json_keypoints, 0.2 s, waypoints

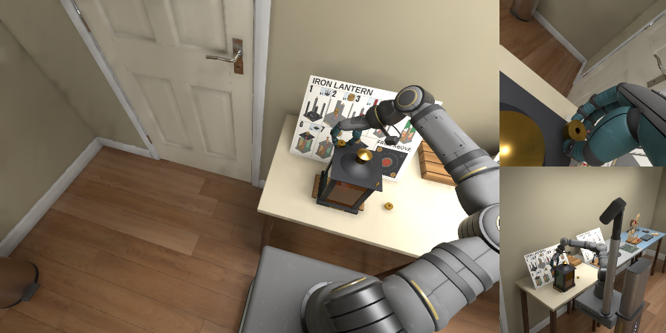R 529 28 198, 0 -1 -100, 17 99 -1, 19, tips 13 25 104, 20 56 105, 6 55 105. Base. Head 16 56. Camera 7 177 748, 54 15 -83, 28 -96 0
{"arm": {"points": [529.3, 29.2, 317.7, 526.2, 8.5, 198.0, 532.8, 46.6, 197.5], "thumb": [12.9, 24.6, 103.9], "index": [20.0, 56.3, 105.4], "middle": [6.0, 55.3, 105.2]}, "base": [0.0, 0.0, 0.000], "head": [0.280, 0.978]}

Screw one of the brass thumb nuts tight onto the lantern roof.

{"arm": {"points": [530.0, 28.4, 317.9, 522.0, 20.2, 197.9, 538.6, 36.9, 197.9], "thumb": [13.2, 37.3, 100.1], "index": [18.6, 48.2, 103.4], "middle": [5.3, 49.8, 103.5]}, "base": [0.1, 0.1, 0.000], "head": [0.279, 0.978]}
